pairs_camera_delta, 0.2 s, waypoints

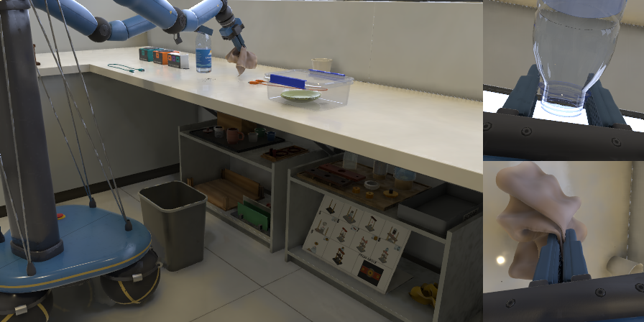R 0 -497 2066, 43 68 59, 67 -68 30, 8. L -161 -598 2173, 79 16 59, -54 -28 79, 55. Base. Camera 1091, 0 -94 -33

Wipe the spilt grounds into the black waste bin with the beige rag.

R: position x=-1 y=+1 z=+0 rotation rx=-0.1 ry=+0.0 rz=+0.1 grip=-4 | L: position x=+0 y=+0 z=+0 rotation rx=+0.1 ry=+0.0 rz=+0.0 grip=-3 | base forward=+0 left=+0 turn_left=+0.0
